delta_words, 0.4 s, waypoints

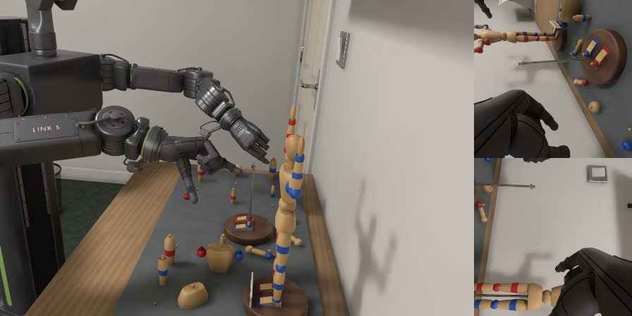R -18 308 631, 63 57 -52, 76 -33 56, 61, tips 13 -11 103, 13 89 104, 5 37 62, -8 34 56, -18 33 51. L 92 380 947, 72 67 18, -24 0 97, 13, tips 13 -22 104, 13 -58 106, 5 -37 63, -8 -34 55, -18 -33 50. Base. Camera 538, 2 38 93, 100 -6 0

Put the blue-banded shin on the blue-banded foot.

R left 78 down 84 near 11 tipaway 45 cw 36 tipleft 23 close 1t500500500i500500500m500500500r500500500l500500500 L right 0 open 1t500500500i500500500m500500499r500500500l500500500 B500500500
